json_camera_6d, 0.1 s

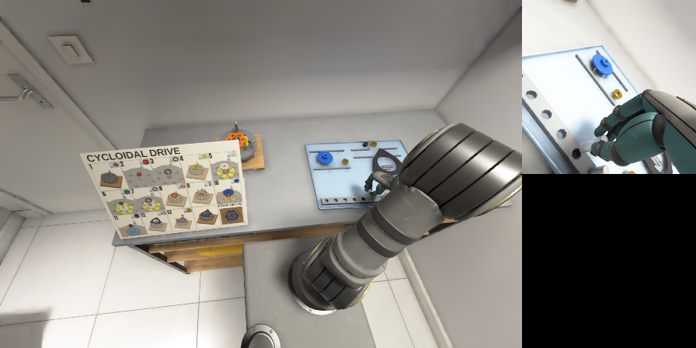R 370 56 699, 0 55 83, -21 -82 54, 4, tips 13 30 105, 20 47 106, 5 46 106. Base. Head -6 57. Camera 690, 0 -55 -83
{"arm": {"position": [0.370, 0.056, 0.699], "rotation": [-0.977, 0.176, -0.120, -0.213, -0.816, 0.537], "gripper": 0.004, "thumb": [0.013, 0.030, 0.105], "index": [0.020, 0.047, 0.106], "middle": [0.005, 0.046, 0.106]}, "base": [0.000, 0.000, 0.000], "head": [-0.103, 0.987]}

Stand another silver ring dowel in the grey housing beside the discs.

{"arm": {"position": [0.338, 0.032, 0.695], "rotation": [-0.965, 0.219, -0.148, -0.264, -0.806, 0.530], "gripper": 0.001, "thumb": [0.013, 0.038, 0.102], "index": [0.019, 0.043, 0.104], "middle": [0.005, 0.041, 0.103]}, "base": [0.000, 0.000, 0.000], "head": [-0.103, 0.987]}
